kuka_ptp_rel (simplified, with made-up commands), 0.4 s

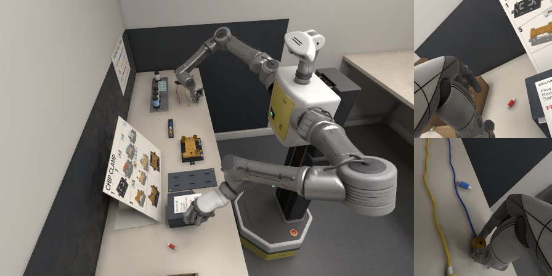R joints 85 82 -111 91 -92 91 -25, 470 -537 18, 0 0 -100, -67 -74 0, 9, tips 16 33 134, 17 68 135, 7 48 78, -11 44 69. L joints 113 95 -122 128 -144 58 -82, 565 418 143, 32 11 -94, -89 -32 -34, 34, tips 14 -16 125, 16 -86 127, 7 -47 80, -11 -43 71. Torso joints 728. Base. Camera 571 818 891, -9 -73 -67, -99 14 -2

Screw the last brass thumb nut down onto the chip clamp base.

R: PTP_REL {A1 1.79, A2 1.15, A3 0.57, A4 1.11, A5 0.07, A6 2.11, A7 -0.72}
R: GRIP(0.0)
R: SET_thumb({thumb_x 0.3, thumb_y 3.5, thumb_z -0.9})
R: SET_index({index_x 1.3, index_y -2.4, index_z -0.6})
R: SET_middle({middle_x 0.1, middle_y 0.2, middle_z -2.3})
R: SET_ring({ring_x 0.0, ring_y 0.1, ring_z -2.7})
L: PTP_REL {A1 0.01, A2 0.08, A3 -0.01, A4 0.05, A5 -0.03, A6 -0.01, A7 -0.01}
L: GRIP(34.1)
